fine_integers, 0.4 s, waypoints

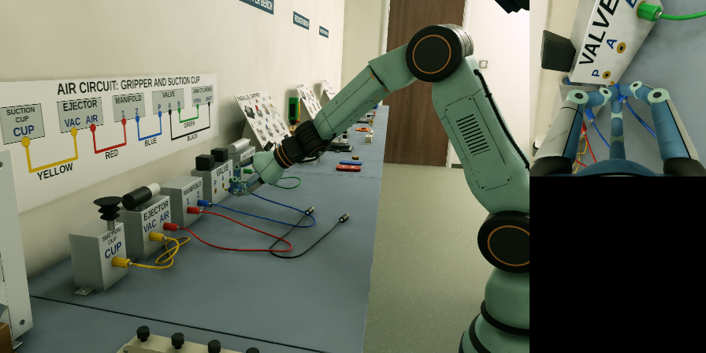R 621 -156 54, 82 0 -58, -58 0 -82, 6, tips 0 -8 143, 12 5 144, -12 5 145. Base. Camera 234 850 371, 28 -92 -26, -96 -29 0
62073,-15617,5361,-16413,16525,-8548,609,0,-761,14308,1201,461,14435,-1180,457,14453,0,0,0

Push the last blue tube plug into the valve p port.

62551,-15469,4760,-16487,16470,-8557,1592,0,-358,14108,-2197,-249,11936,2216,-263,11951,11,-2,0
